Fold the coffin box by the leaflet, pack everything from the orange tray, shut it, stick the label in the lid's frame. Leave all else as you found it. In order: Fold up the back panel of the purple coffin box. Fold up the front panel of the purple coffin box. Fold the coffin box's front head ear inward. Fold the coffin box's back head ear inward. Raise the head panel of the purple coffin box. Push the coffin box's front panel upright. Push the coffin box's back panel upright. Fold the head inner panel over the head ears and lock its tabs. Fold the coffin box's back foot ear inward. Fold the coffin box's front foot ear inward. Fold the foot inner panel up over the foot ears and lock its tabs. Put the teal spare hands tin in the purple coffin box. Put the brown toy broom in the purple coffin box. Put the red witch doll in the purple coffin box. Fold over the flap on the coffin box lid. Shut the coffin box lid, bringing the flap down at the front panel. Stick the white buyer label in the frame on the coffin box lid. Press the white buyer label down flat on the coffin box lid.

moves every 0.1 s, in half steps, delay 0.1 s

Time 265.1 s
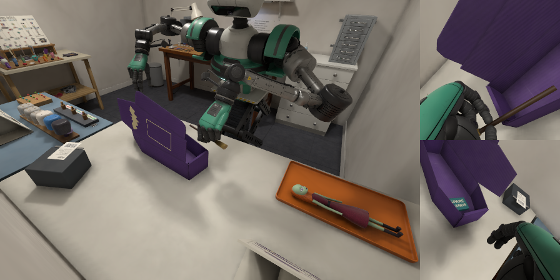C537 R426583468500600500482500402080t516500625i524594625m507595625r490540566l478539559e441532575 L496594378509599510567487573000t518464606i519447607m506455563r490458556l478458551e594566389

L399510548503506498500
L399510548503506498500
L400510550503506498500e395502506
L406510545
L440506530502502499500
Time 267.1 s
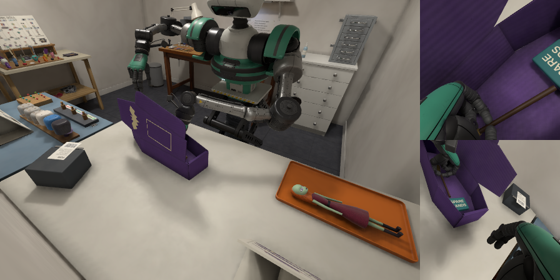C537 R426583468500600500482500402080t516500625i524594625m507595625r490540566l478539559e441532575 L470622392512598512569483571000t518464606i519447607m506455563r490458556l478458551e567579395

hold
Lt501497499i501503498r500499500
Lt500499500i500501500
Lt500501500i500499500r500501500
Lt500501500r500501500
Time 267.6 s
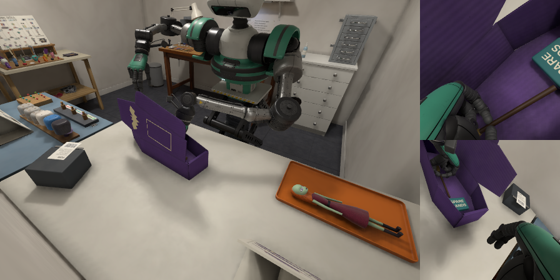C537 R426583468500600500482500402080t516500625i524594625m507595625r490540566l478539559e441532575 L470622392512598512569483571000t518465607i519446608m506455563r490458556l478458551e567579395

Lt500502499i500498499
Lt500503500i500497499
Lt500506500i499492500m500500502r500500501l500501501
Lt500504500m500501506r500502503
Lt500502500m500502507r500501506l500501504
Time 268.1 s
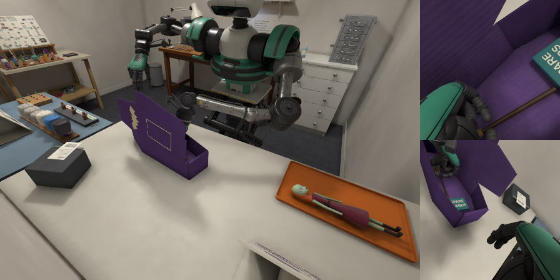C537 R426583468500600500482500402080t516500625i524594625m507595625r490540566l478539559e441532575 L470622392512598512569483571008t518470606i518438607m507456566r490459558l478459552e567579395

Lm500501507r500501504
Lm500500506r500500503l501501506
Lr500500502
Lr500500502l501501504
Lr500500502
